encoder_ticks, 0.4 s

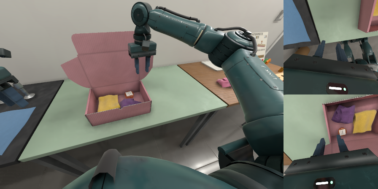R joints 103 28 -84 79 99 -105 48, 517 -142 1014, 1 -1 -100, -8 100 -1, 39. L joints 113 62 -94 101 -76 104 17, 433 320 1005, -1 0 -100, -39 -92 0, 36. Torso joints 300. Base. Head -16 42. Camera 110 -23 1235, 72 -20 -67, -27 -96 0
3225,2370,1097,2946,3173,856,2589,39,3331,2751,978,3197,1185,3234,2247,36,300,0,0,2048,1866,2525

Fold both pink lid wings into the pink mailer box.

3317,2388,1021,2857,3236,842,2147,36,3356,2544,981,2991,1213,3255,2005,36,299,0,0,2048,1866,2525
